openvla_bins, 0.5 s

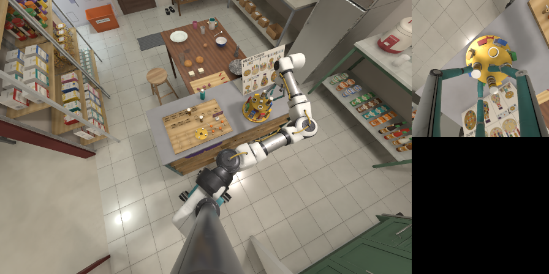R 475 -291 1002, 1 37 93, -70 -66 27, 42, tips 0 -28 199, 24 14 199, -24 14 199. Base. Head -50 68. Camera 1040, -1 -37 -93

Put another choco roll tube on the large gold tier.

41 145 129 128 126 124 62 128 128 128 128 128 128 128 128 128 128 128 128 128 128
